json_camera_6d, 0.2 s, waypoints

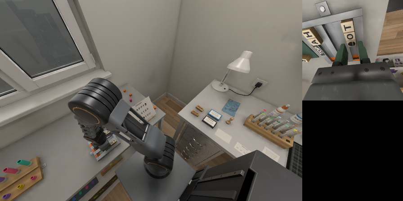R -288 291 668, 1 65 76, 69 55 -48, 30. Base. Camera 742, 0 -66 -75
{"arm": {"position": [-0.288, 0.291, 0.668], "rotation": [0.728, -0.523, 0.443, 0.686, 0.547, -0.479], "gripper": 0.030}, "base": [0.000, 0.000, 0.000]}

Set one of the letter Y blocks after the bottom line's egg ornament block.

{"arm": {"position": [-0.289, 0.279, 0.661], "rotation": [0.709, -0.538, 0.456, 0.705, 0.534, -0.468], "gripper": 0.030}, "base": [0.000, 0.000, 0.000]}
